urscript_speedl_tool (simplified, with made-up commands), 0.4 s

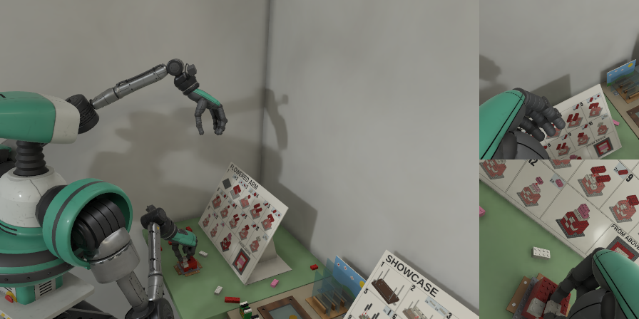R -164 830 1100, 0 100 3, 88 -1 47, 4, tips 15 32 125, 16 57 126, 7 45 62, -10 42 56, -22 42 51. L -79 379 1146, 5 94 -35, -91 -10 -40, 45, tips 15 -17 124, 21 -77 125, 4 -77 125, -13 -77 122, -28 -80 109. Base. Camera 878, 1 38 92, 100 -3 0

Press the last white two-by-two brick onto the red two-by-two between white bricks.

right: speedl(in_tool([0.003, -0.006, 0.000, 0.00, 0.00, 0.00]), a=5)
right: rq_move(255)
right: set_thumb([0.000, 0.000, 0.000])
right: set_index([0.000, 0.000, 0.000])
right: set_middle([0.000, 0.000, 0.000])
right: set_ring([0.000, 0.000, 0.000])
right: set_little([0.000, 0.000, 0.000])
left: speedl(in_tool([0.000, 0.000, 0.000, 0.00, 0.00, 0.00]), a=5)
left: rq_move(135)
left: set_thumb([0.000, 0.000, 0.000])
left: set_index([0.000, 0.000, 0.000])
left: set_middle([0.000, 0.000, 0.000])
left: set_ring([0.000, 0.000, 0.000])
left: set_little([0.000, 0.000, 0.000])
set_base([0.000, 0.000, 0.000])
